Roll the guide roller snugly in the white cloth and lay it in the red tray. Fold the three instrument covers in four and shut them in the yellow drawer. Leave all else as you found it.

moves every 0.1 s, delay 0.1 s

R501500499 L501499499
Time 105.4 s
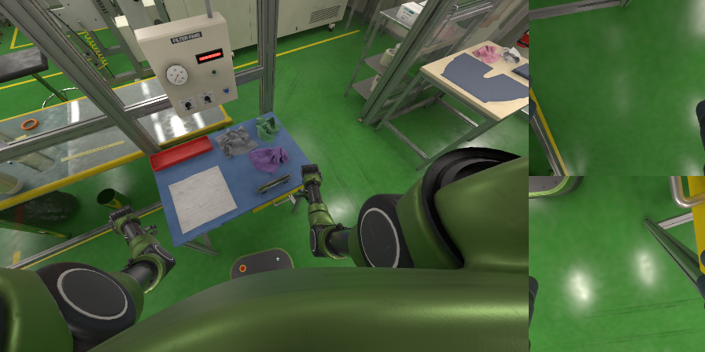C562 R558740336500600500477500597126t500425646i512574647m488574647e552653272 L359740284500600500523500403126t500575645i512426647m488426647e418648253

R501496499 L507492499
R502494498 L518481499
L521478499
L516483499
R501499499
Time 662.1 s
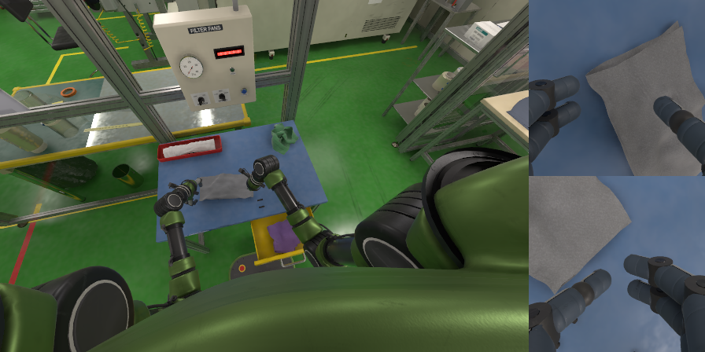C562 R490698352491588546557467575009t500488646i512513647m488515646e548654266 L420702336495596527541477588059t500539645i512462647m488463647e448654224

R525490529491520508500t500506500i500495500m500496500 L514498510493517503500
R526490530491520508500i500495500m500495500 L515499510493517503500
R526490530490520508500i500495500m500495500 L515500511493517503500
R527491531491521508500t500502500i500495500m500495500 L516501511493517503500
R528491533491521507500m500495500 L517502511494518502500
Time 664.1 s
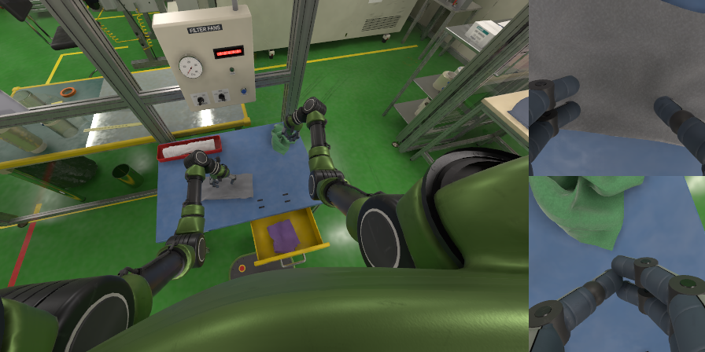C562 R534688407498600507598503481000t500496645i512504647m488506646e552636313 L449711351500600500599500512060t500539645i512462647m488463647e440649263

R499498498i500498499 L499499498501500500500
hold
hold
hold
L500506500
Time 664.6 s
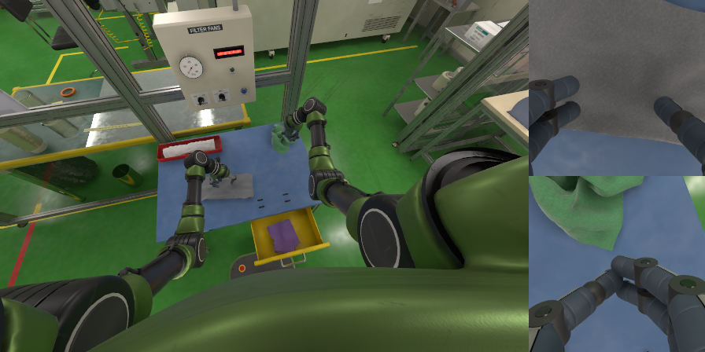C562 R534688408498600508598503481000t500496645i512504646m488506646e552636313 L449711351500600500599500512060t500539645i512462647m488463647e441649263

L501513499
L501519499
L502520499
L502520500
L502519500
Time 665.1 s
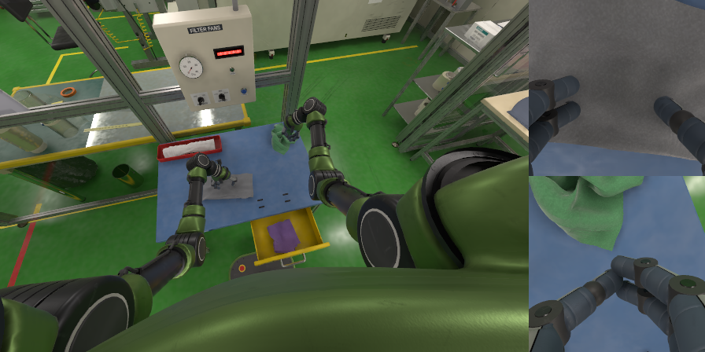C562 R534688408498600508598503481000t500496645i512504646m488506646e552637313 L450718352500600500599500512060t500539645i512462647m488463647e441649264

L501513500
hold
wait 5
L499499498
hold
hold
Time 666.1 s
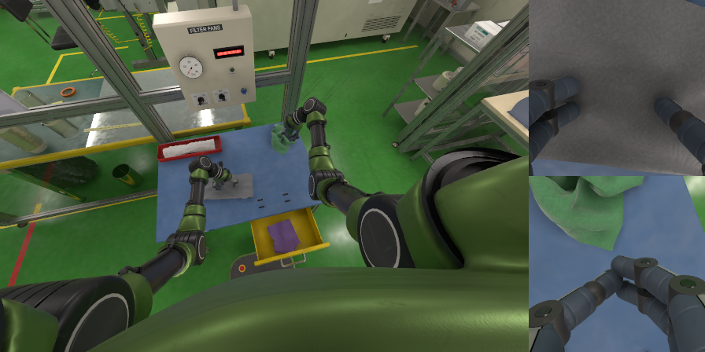C562 R534688408498600508598503481000t500496645i512504646m488506646e552636313 L450721352500600500599500512060t500539645i512462647m488463647e441648264

hold
L500500499
L500501499
L500502499
L500503499
L500503499
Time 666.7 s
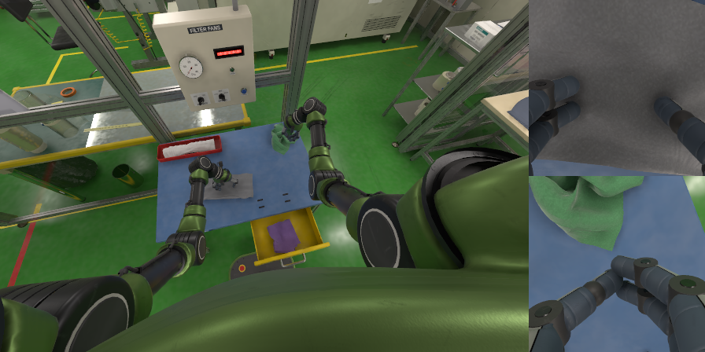C562 R534688408498600508598503481000t500496645i512504646m488506646e552636313 L450722351500600500599500512060t500539645i512462647m488463647e441648265

L500504499
Lm500499500
L500504499500500500500
hold
hold
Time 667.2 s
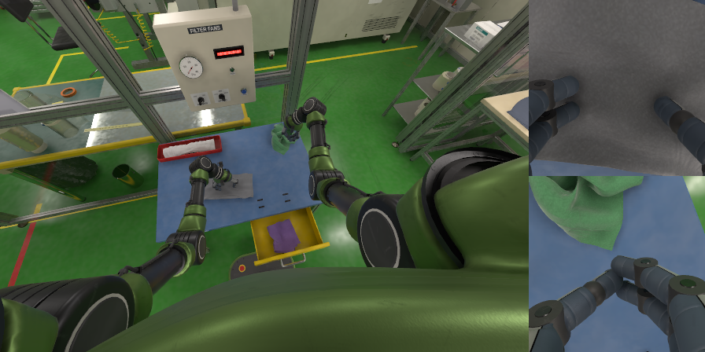C562 R534688408498600508598503481000t500496645i512504646m488506646e552636314 L450722352499600500599501512060t500539645i512462647m488462647e441648266

Lt500496500i500504500m500504500
L499503498t500495500i500505500m500505500
L499502498
Lt500495500i500505500m500505500
Lt500495500i500505500m500505500
L500503498t500495500i500505500m500505500
Lt500495500i500505500m500505500
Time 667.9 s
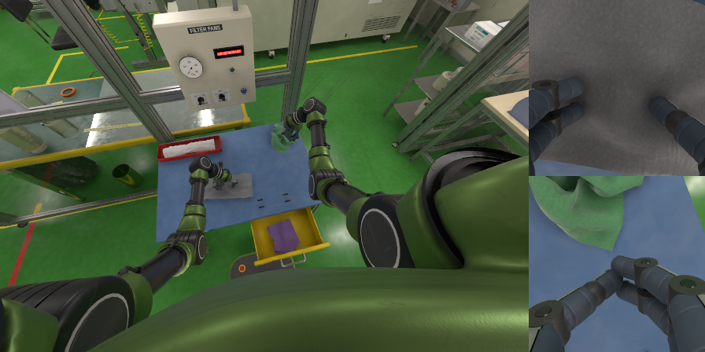C562 R534688408498600508598503481000t500496645i512504646m488506646e552636313 L450722352500600500599500512048t500533645i512468647m488468646e441648265

Lt500495500i500505500m500505500
L500502498t500495500i500505500m500505500
Lt500495500i500505500m500505500
Lt500495500i500505500m500505500
L500503498t500495500i500505500m500505500
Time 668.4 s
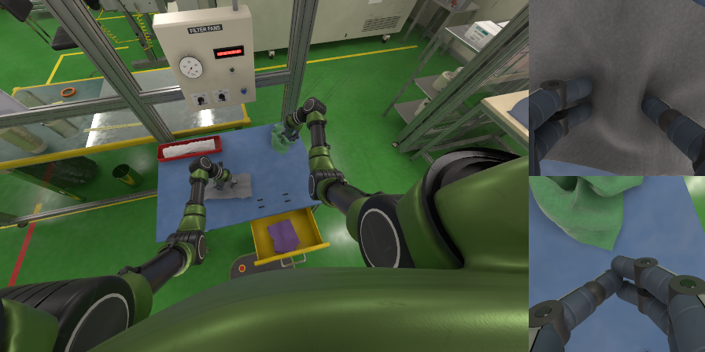C562 R534688408498600508598503481000t500496645i512504646m488506646e552636313 L450722352500600500599500512037t500528645i512473646m488473646e441648265

Lt500495500i500505500m500504500
Lt500496500i500505500m500504500
Lt500496500i500505500m500504500
Lt500496500i500505500m500504500
Lt500496500i500504500m500504500
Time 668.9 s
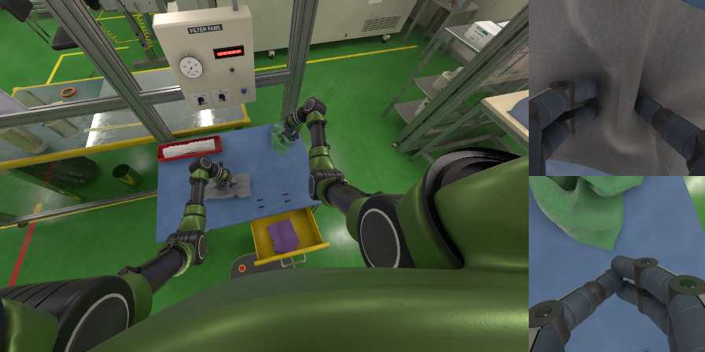C562 R534688408498600508598503481000t500496645i512504646m488506646e552636313 L450722352500600500599500512026t500522645i512479646m488479646e441648265

Lt500496500i500504500m500504500
Lt500496500i500504500m500504500
Li500504500m500504500
Lt500496500i500504500m500504500
Li500504500m500504500
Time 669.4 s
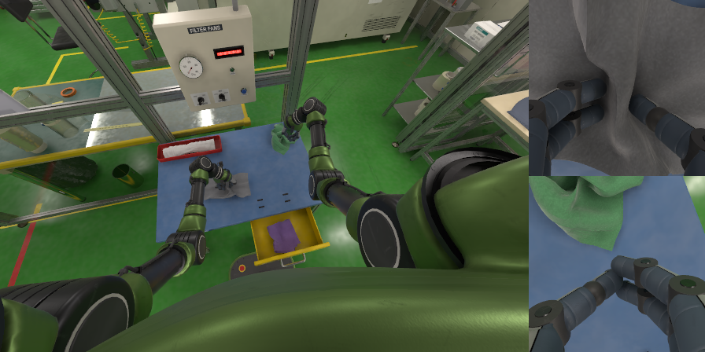C562 R534688408498600508598503481000t500496645i512504646m488506646e552636313 L450722352500600500599500512017t500518645i512484646m488484646e441648265

Lt500501500i500505500m500504500
Li500505500m500504500
Li500505500m500504500
Li500505500m500505500
L500502498t500501500i500505500
Li500505500m500505500
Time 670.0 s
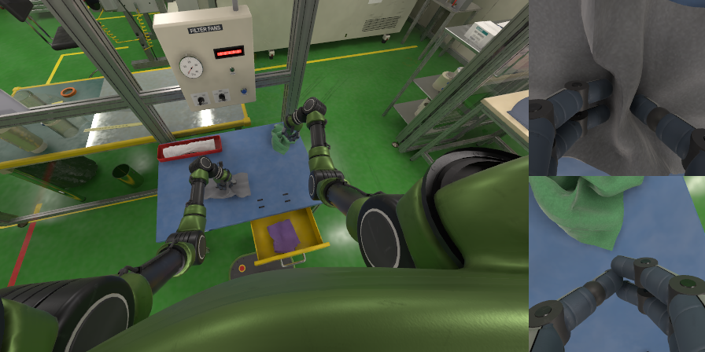C562 R534688408498600508598503481000t500496645i512504646m488506646e552636313 L450722352500600501599500512013t500519645i512489647m488489647e441648265

L500503498i500506500m500505500
Lt500501500i500506500m500505500
Li500501499m500506499
Lm500506499
Lm500506500
